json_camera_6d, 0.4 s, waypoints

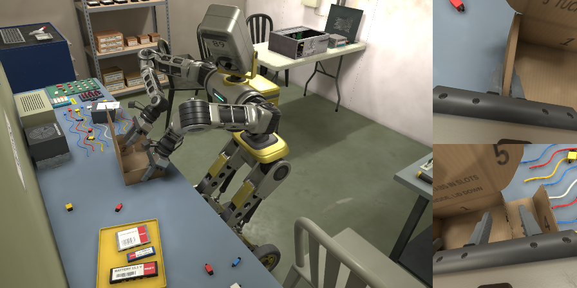R -375 -16 1347, -67 73 13, -40 -50 77, 49. L -279 129 1234, -58 79 20, -40 -49 78, 9. Base. Camera 815, 1 -83 -56
{"right": {"position": [-0.375, -0.016, 1.347], "rotation": [-0.627, -0.465, -0.626, -0.395, -0.502, 0.769], "gripper": 0.049}, "left": {"position": [-0.279, 0.129, 1.234], "rotation": [-0.715, -0.368, -0.595, -0.396, -0.488, 0.778], "gripper": 0.009}, "base": [0.000, 0.000, 0.000]}

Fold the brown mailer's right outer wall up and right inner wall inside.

{"right": {"position": [-0.380, -0.051, 1.354], "rotation": [-0.884, -0.066, -0.462, -0.409, -0.367, 0.835], "gripper": 0.096}, "left": {"position": [-0.281, 0.136, 1.234], "rotation": [-0.687, -0.397, -0.609, -0.398, -0.495, 0.772], "gripper": 0.008}, "base": [0.000, 0.000, 0.000]}
